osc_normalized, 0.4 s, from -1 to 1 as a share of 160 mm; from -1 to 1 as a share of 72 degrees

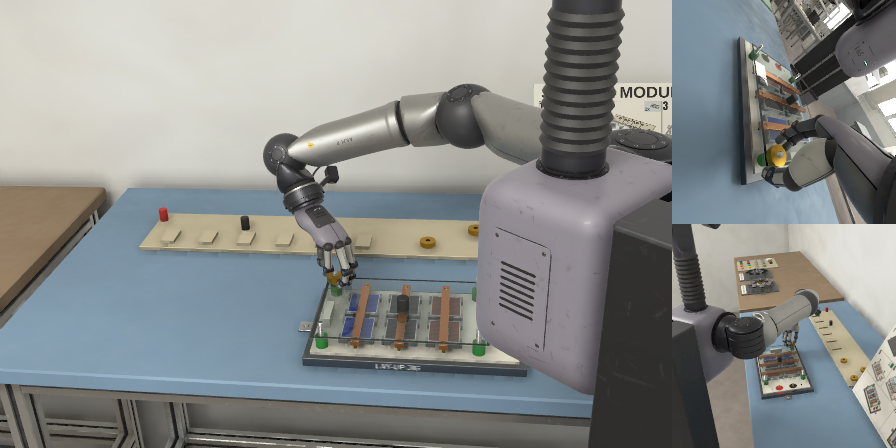R 488 -53 53, -3 1 -100, -100 9 4, 33, tips 12 17 104, 20 62 105, 5 62 105, -8 34 54. Base. Camera -361 642 694, 69 -57 -45, -65 -75 -5

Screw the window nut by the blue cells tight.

[-0.002, 0.004, 0.006, 0.001, 0.002, 0.285, 0.20, 0.000, 0.000, 0.000, 0.000, 0.000, 0.000, 0.000, 0.000, 0.000, 0.000, 0.000, 0.010, 0.000, 0.000, 0.000]
